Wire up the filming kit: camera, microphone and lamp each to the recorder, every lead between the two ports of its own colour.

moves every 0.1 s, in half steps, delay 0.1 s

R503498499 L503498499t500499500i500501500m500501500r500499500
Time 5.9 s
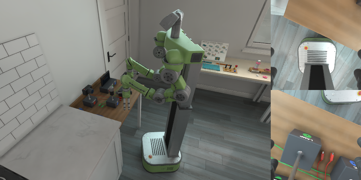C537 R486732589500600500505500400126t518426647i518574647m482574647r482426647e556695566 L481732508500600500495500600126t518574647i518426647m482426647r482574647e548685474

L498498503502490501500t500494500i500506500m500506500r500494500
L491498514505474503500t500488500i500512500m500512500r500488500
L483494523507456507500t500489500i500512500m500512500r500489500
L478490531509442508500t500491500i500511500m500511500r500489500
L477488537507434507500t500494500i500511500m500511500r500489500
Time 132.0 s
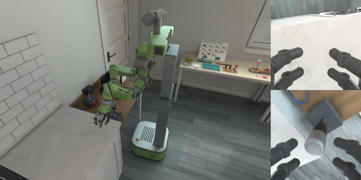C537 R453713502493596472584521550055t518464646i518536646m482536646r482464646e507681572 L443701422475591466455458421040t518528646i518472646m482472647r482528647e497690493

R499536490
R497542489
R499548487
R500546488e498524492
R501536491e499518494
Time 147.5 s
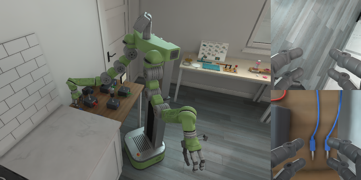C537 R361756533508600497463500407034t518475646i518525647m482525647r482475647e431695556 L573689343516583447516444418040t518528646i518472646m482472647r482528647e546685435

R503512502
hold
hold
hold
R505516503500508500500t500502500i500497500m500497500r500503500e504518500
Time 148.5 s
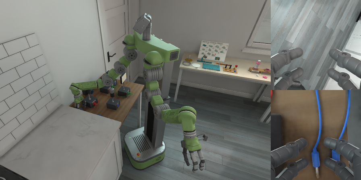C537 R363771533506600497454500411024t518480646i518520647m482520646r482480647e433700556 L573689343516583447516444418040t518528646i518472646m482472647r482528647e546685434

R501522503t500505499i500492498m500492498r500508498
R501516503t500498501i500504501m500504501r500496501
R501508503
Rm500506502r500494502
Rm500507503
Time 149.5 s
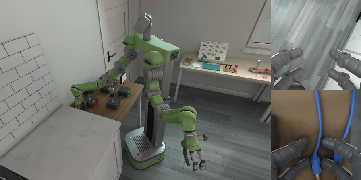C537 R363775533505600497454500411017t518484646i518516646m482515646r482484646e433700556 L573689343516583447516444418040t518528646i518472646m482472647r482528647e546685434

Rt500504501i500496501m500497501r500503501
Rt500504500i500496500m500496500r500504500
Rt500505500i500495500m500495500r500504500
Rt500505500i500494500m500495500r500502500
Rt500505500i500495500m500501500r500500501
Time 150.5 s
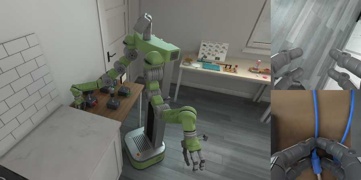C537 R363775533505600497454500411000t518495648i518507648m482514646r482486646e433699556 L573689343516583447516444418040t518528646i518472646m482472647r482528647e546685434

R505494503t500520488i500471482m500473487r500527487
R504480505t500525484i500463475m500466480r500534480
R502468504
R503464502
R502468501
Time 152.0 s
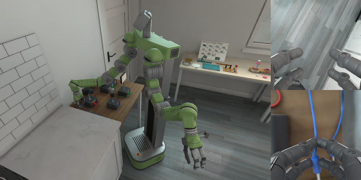C537 R363761533506600497454500411000t518497646i518507648m482511645r482488646e434695556 L573682343516583447516444418040t518528646i518472646m482472647r482528647e546680434

R501472503e498464499 L502472504e499470502
hold
hold
L501498503
hold
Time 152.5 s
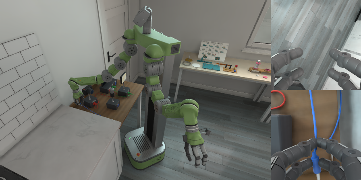C537 R363756533507600497454500411000t518497646i518507648m482511645r482488646e434689556 L573678344516583447516444418040t518528646i518472646m482472647r482528647e546674434

hold
R511492493504500500500t500524485i500462474m500467480r500533480
R523486482509498501500r500534480
R542478467516496501500t500524484i500462473
R557472458522496502500
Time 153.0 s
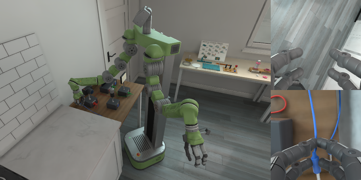C537 R367754531506600502455504411000t518497646i518507648m482510645r482488646e436690555 L573677344516583447516444418040t518528646i518472646m482472647r482528647e546674434

R569470454527494503500
R576472454529494502500
R578474455532496501500
R579476457532496501500
R580480458528494504500
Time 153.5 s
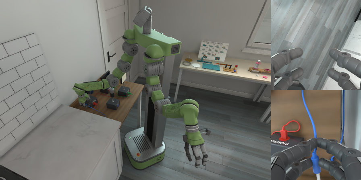C537 R386746519502596528458526413000t518497646i518507647m482510645r482488646e447694545 L573678343516583447516444418040t518528646i518472646m482472647r482528647e546674434

R584486461525492506500
R586496469515490510500
R589504478504490512500
R590514488491492514500
R587524498483492513500
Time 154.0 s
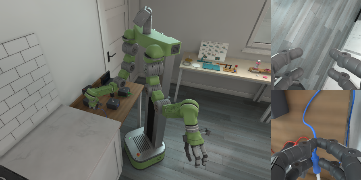C537 R407745510491591541462535414000t518497646i518507647m482511645r482488646e463698542 L573678343516583447516444418040t518528646i518472646m482472647r482528647e546674434

R575530509472496506500
R561532515468500499500
R549532519467502493500
R544530520466500490500 L499498502
R539528520466500490500
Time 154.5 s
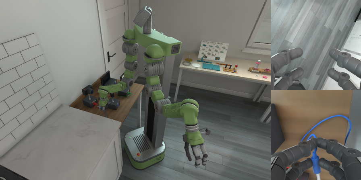C537 R427753512487598514463508407000t518498646i518507647m482511645r482488646e480709560 L573678344516583447516444418040t518528646i518472646m482472647r482528647e546674434

R541528521466500490500
R543530522466498490500
R544530520469496492500
R536524513479498496500
R525516509488500497500
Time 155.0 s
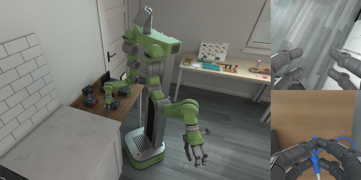C537 R438761516495599485465484408000t518497646i518507647m482511645r482488646e495711577 L573677344516583447516444418040t518528646i518472646m482472647r482528647e546674434

R511508505
hold
hold
hold
hold
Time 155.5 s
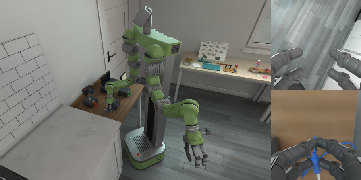C537 R440763517496598481464481408000t518497646i518507647m482511645r482488646e499710580 L573678343516583447516444418040t518528646i518472646m482472647r482528647e546674434

hold
R502500501
R501500498500498500500 B500500499
R502500497 B500500497
R502500497500498500500 B500499495
R502500494 B500499494
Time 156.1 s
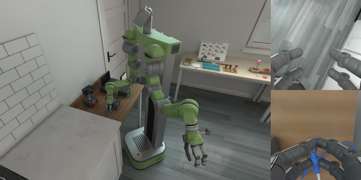C537 R440763516497598482465482408000t518498646i518507647m482511645r482488646e498710580 L573678343516583447516444418040t518528646i518472646m482472647r482528647e545674434

R503498492500496500500 B500499493
R505498489 B500499492
R504500486498496499500 B500498490
R505500484498496499500 B501498488
R505500484500494500500 B501498487
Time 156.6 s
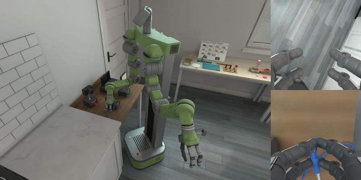C537 R440763516497598482465482408000t518498646i518507647m482511645r482488646e498711581 L567678343514583446513444418040t518528646i518472646m482472647r482528647e542674434

R505500482500494500500 B500498487
R507498478500494500500 B500497485
R509498478499494502500 B500497484
R509500478499494502500 B500498483
R508500476498492499500 B500498482
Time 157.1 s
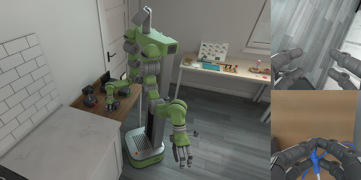C537 R440763516497598482465482408000t518498646i518507647m482511645r482488646e497711582 L556678342512583445509444417040t518528646i518472646m482472647r482528647e536674435

R508498472498492499500 B501497480
R509498470500492500500 B501496480
R508500472500492500500 B501497479
R509500470498490499500 B500497478
R510498469498490499500 B500496478
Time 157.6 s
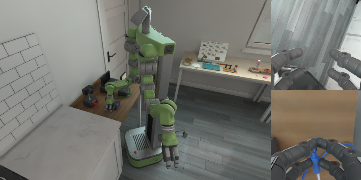C537 R440763516496598482465482408000t518497646i518507647m482511645r482488646e496711583 L540678342507583445503444417040t518528646i518472646m482472647r482528647e527674436

R513498468500490500500 B500496477
R513498468500490500500 B501496477
R511500467500492500500 B501497476
R510498466498490499500 B501496476
R510500466498490499500 B500496475
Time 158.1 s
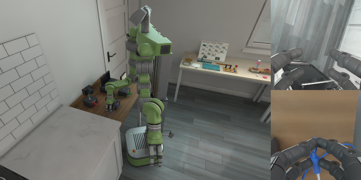C537 R440763516497598482465482408000t518498646i518507647m482511645r482488646e495711583 L522677343502583444495444417040t518528646i518472646m482472647r482528647e517674438

R512498465499490502500 B500496476
R514498466499490502500 B500496476
R514498466500490500500 B501496476
R512498465498490499500 B501496475
R511500464498490499500 B501497475
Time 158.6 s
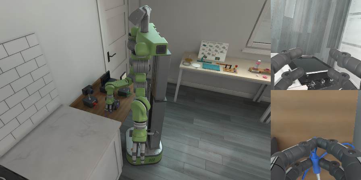C537 R440763516496598482465482408000t518498646i518507647m482511645r482488646e495711584 L503677347497583444488444418040t518528646i518472646m482472647r482528647e507674441

R510500466500490500500 B500497476
R511498467500490500500 B500496477
R513498468500490500500 B500496477
R512498470497492501500 B501496477
R512498470497492501500 B501497478
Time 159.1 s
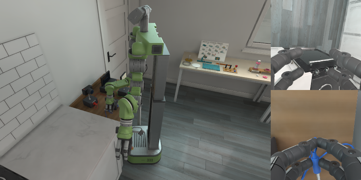C537 R440763516497598482466482408000t518498646i518507647m482511645r482488646e495710583 L484678351492583445480444419040t518528646i518472646m482472647r482528647e498674445

R511498471500492500500 B500497479
R511498471500492500500 B500497480
R511498471500492500500 B501497480
R510498473500492500500 B501497481
R509500478498492499500 B500497482
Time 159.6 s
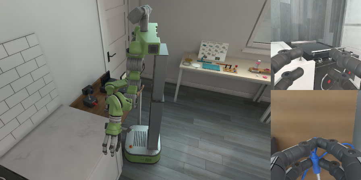C537 R440763516496598482465482408000t518498646i518507647m482511645r482488646e495709583 L469678357488583446474444421040t518528646i518472646m482472647r482528647e490674450

R509498478498492499500 B500497484
R508498479500494500500 B500498485
R507498481499494502500 B500498486
R507498481 B500498487
R508500484500496500500 B501498488
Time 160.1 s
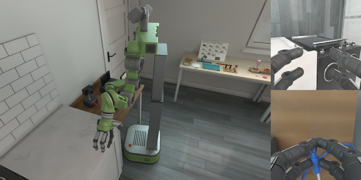C537 R440763516497598481466481408000t518498646i518507647m482511645r482488646e496708583 L457677362484583446469444423040t518528646i518472646m482472647r482528647e484674453

R506500487500496500500 B501498489
R505500489500496500500 B500498491
R505498492 B500499493
R505498492500498500500 B500499494
R504498493500498500500 B500499495
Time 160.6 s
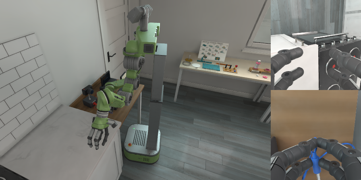C537 R440763516497598482465482408000t518498646i518507647m482511645r482488646e496708583 L450677366482583447466444424040t518528646i518472646m482472647r482528647e480674456

R505498496 B500500496
hold
R502500501500498500500
R501500498 B500499499
hold
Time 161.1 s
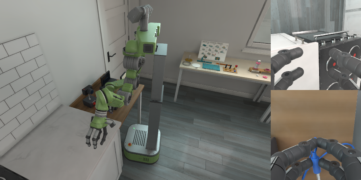C537 R440763516497598482465482408000t518498646i518507647m482511645r482488646e496707583 L448678367482583447465444425040t518528646i518472646m482472647r482528647e479674457

R504498498 B500499497
R505498496499498502500 B500500495
R504498493 B500499494
R504498490500496500500 B500499494
R505498489 B500499493
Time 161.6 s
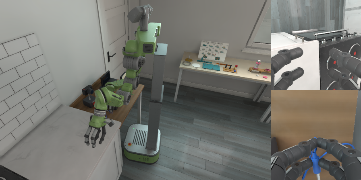C537 R440763516496598482465481408000t518498646i518507647m482511645r482488646e497707583 L446677368481583448464444425040t518528646i518472646m482472647r482528647e478674458

R506498487498496499500 B500499491
R507500485498496499500 B501498490
R507500485500496500500 B501498489
R507498485500496500500 B500498488
R508498484500494500500 B500498487
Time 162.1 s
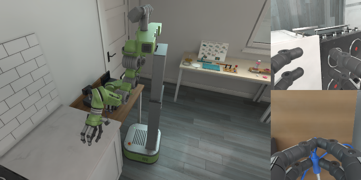C537 R440763516497598481466482408000t518498646i518507647m482511645r482488646e496706582 L440678372479583448461444426040t518528646i518472646m482472647r482528647e475674460

R509498482499494502500 B500498487
R508498479499494502500 B500498486
R508498479500494500500 B500498485
R508498479500494500500 B501498484
R509498478500494500500 B501497484
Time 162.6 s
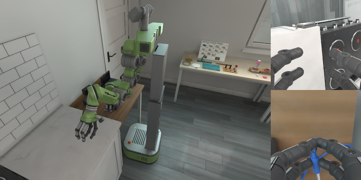C537 R440763516497598481466481408000t518498646i518507647m482511645r482488646e497705582 L431678378476583449458444428040t518528646i518472646m482472647r482528647e471674464

R508498476500494500500 B500497484
R509500478500492500500 B500497483
R510498476499492502500 B500498482
R510498473499494502500 B501498482
R510498473500494500500 B501497483
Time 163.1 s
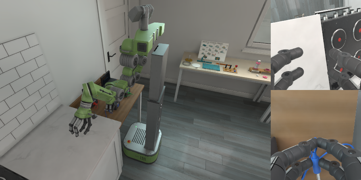C537 R440763516496598482466481408000t518498646i518507647m482511645r482488646e498704581 L420677386473583451453444431040t518528646i518472646m482472647r482528647e465674469

R509498475498492499500 B500497483
R509500478498492499500 B500497482
R510498476500492500500 B500497482
R512496474500492500500 B501497482
R510498476500494500500 B501497483
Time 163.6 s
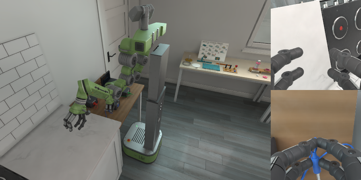C537 R440763516497598481466481408000t518498646i518507647m482511645r482488646e499702580 L409678395470583453449444435040t518528646i518472646m482472647r482528647e460674475

R510500476500494500500 B500498483
R509500475499494502500 B500498483
R510498476499494502500 B500497483
R509498478500494500500 B501497485
R508498479500494500500 B500498485
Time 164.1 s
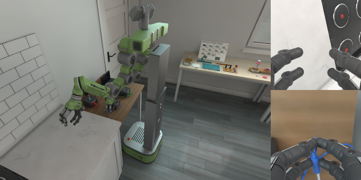C537 R440763516497598482466481408000t518498646i518507647m482511645r482488646e500700580 L399678404467583455444444438040t518528646i518472646m482472647r482528647e456674481

R507498481500494500500 B500498485
R508498479500494500500 B500498486
R510498480500494500500 B501498487
R508498484500494500500 B500498488
R505498484 B500498489
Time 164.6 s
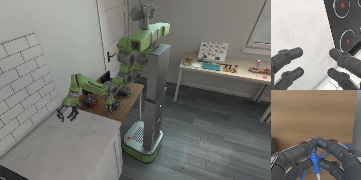C537 R440763516497598482466482408000t518498646i518507647m482511645r482488646e500698578 L392678412465583457441444441040t518528646i518472646m482472647r482528647e452674486

R507498485497496501500 B500498490
R507498488 B501499491
R506498490500496500500 B500499492
R505500492 B500499493
R505500492500498500500 B500499494
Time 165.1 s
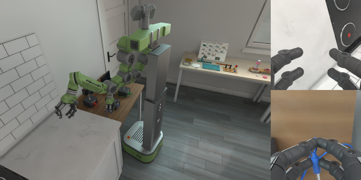C537 R440763516497598481466481408000t518498646i518507647m482511645r482488646e501697578 L387677418463583458439444444040t518528646i518472646m482472647r482528647e450674489

R504498493500498500500 B500499495
R503498495 B500499496
R504498498 B500499497
hold
hold
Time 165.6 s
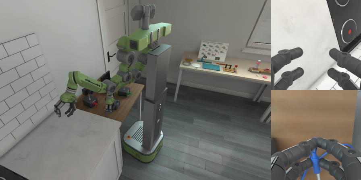C537 R440763516497598481465482408000t518498646i518507647m482511645r482488646e501696578 L385677421462583459438444445040t518528646i518472646m482472647r482528647e449674491

hold
R516492505500498496500 Lt500503500i500498500m500497500r500503500
R531484510500494488500 Lt500508500i500492500m500492500r500508500
R554478515501490479500 Lt500513500i500487500m500486500r500513500
R573476520498488473500 Lt500516500i500483500m500483500r500517500
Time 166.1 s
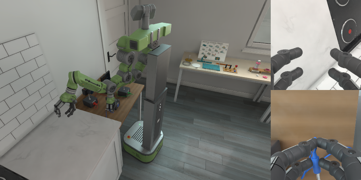C537 R443762517501598482467483407000t518498646i518507647m482511645r482488646e502697579 L385678421462583459438444445045t519531646i518470646m482469647r482531647e449674491

R582482523496488472500 Lt500517500i500482500m500482500r500518500
R584490524495488471500 Lt500518500i500481500m500482500r500519500
R584502532495494478500 Lt500518500i500481500m500482500r500518500
R579512540497502486500 Lt500512500
R570524554499510497500 Lr500507499
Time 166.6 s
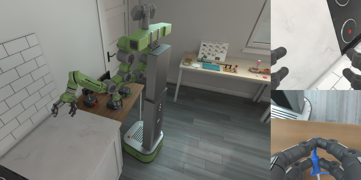C537 R465758523525595480472487405000t518498646i518507647m482511645r482488646e509702585 L385678421462583459438444445100t519558647i518443647m482443647r482557647e449674491

R557530564501518506500
R542530576505528515500
R528522584507532519500 L502498504
R511514587511534521500 L500500514500504500500
R495506587512536522500 L497504531499510497500
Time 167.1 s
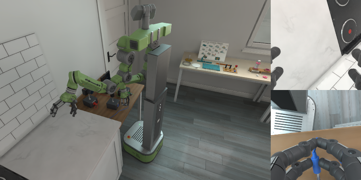C537 R477764539516596477457486411000t518498646i518507647m482511645r482488646e530710603 L385677421462583459438444445112t519564647i518436647m482437647r482564647e449674491

R482500585514534523500 L490512557500518493500
R469496580518532521500 L483516586501526491500
R454492573522534518500 L480520610500534488500
R442490563524534518500 L477522623500540486500
R430486551526532514500 L476524629498542485500
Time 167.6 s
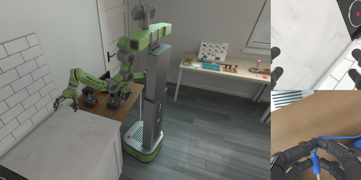C537 R470765564489599491431486429000t518498646i518507647m482511645r482488646e541711612 L381681440460585466425449458112t519564647i518436647m482437647r482564646e450677500

R423480539529530511500 L476526629497542486500
R422472534526528507500 L476526629496542488500
R428462532522526507500 L477526627494542487500
R434454537516522508500 L478524628494542487500
R443450545510516506500 L480524629493542489500
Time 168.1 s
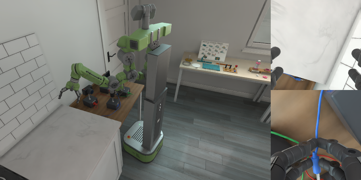C537 R450758576481597518415493448000t518498646i518507647m482511645r482488646e528710604 L374689475461589478409459494112t519564647i518436647m482437647r482564646e453680514

R453448553503514507500 L479524631490542489500
R462448561497512508500 L480520629490542489500
R471452572492508509500 L480518629490544489500
R482458578490502508500 L480516629489544488500
R493466583486496508500 L484514631487544487500
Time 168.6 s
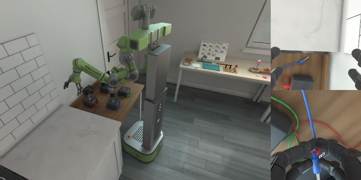C537 R437745591477595521410487459000t518497646i518507647m482511645r482488646e521708603 L367695510464592484410471534112t519564647i518436647m482437647r482564646e453680526

R501472588480492506500 L488512632487544487500
R512484593477486502500 L495512632486546489500
R522496592477478500500 L504516633484546488500
R531510586478470493500 L517520631483546489500
R538524578481466488500 L526520627482546491500
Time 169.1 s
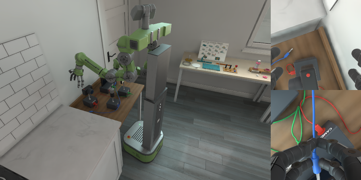C537 R438740615474596499415476452000t518498646i518507647m482511645r482488646e526708610 L364700546470594484431490571112t519564647i518436647m482437647r482564646e449676538

R545538568487464483500 L534522626482548495500
R546548558495462478500 L539522626482548498500
R546558548502462478500t500524485 L537516625482552505500
R545564538510462480500 L534508623484556511500
R541566528516464486500 L526500616488558519500
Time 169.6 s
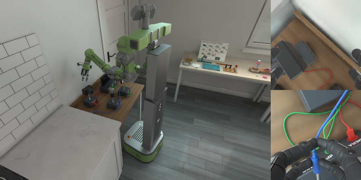C537 R449751632493598483432483429000t518498646i518507647m482511645r482488646e523707615 L371706581465592481470508595112t519564647i518436647m482437647r482564646e452676550

R537564521519468493500 L520498612492560524500
R525554516518476497500 L517506612499562521500
R511544512514482500500 L515520611505560515500
R500530507509490501500 L519546604510550504500
R495516504503496502500 L525572596512538489500
